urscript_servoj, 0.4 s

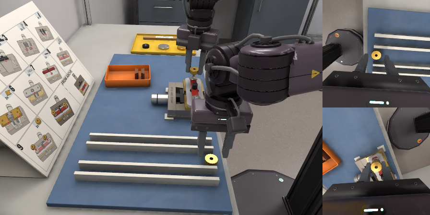R joints 11 -3 -17 78 -75 -89 -158, 420 -43 103, 0 0 -100, -94 33 0, 27. L joints -3 12 3 87 -65 -76 -28, 390 246 54, 0 0 -100, 100 0 0, 42. Torso joints 943. Base. Camera 490 641 450, 3 -81 -59, -100 -5 2
servoj([0.1957, -0.0518, -0.2972, 1.3697, -1.3091, -1.5592, -2.7663]) # right
rq_move(193) # right
servoj([-0.0594, 0.2141, 0.0451, 1.5206, -1.1326, -1.3325, -0.4828]) # left
rq_move(157) # left
set_torso([0.943])
set_base([0.000, 0.000, 0.0000])

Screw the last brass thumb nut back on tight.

servoj([0.2115, -0.0182, -0.3418, 1.3525, -1.2786, -1.5124, -2.7602]) # right
rq_move(255) # right
servoj([-0.0531, 0.2728, -0.0446, 1.4719, -1.0261, -1.2553, -0.5065]) # left
